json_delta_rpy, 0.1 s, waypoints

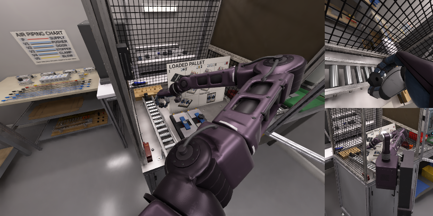R 331 -470 112, 13 1 -99, 99 8 13, 30, tips 13 17 104, 20 60 105, 5 60 105, -8 36 47, -18 35 43. Base. Head -60 43. Camera 102 -80 514, 36 -63 -69, -87 -50 0

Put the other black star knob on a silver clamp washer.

{"arm": {"position": {"x": -11.8, "y": 2.7, "z": 5.3}, "rotation": {"roll": -0.2, "pitch": -0.4, "yaw": -0.6}, "grip": 0.19, "thumb": {"thumb_x": 0.9, "thumb_y": 9.0, "thumb_z": -1.7}, "index": {"index_x": -0.6, "index_y": -4.5, "index_z": -0.9}, "middle": {"middle_x": 0.0, "middle_y": -3.5, "middle_z": -1.0}, "ring": {"ring_x": -0.1, "ring_y": -0.6, "ring_z": 0.5}, "little": {"little_x": 0.2, "little_y": 0.0, "little_z": 0.0}}, "base": {"forward": -66.9, "left": 31.6, "turn_left": -7.2}, "head": {"pan": 0.3, "tilt": 0.0}}
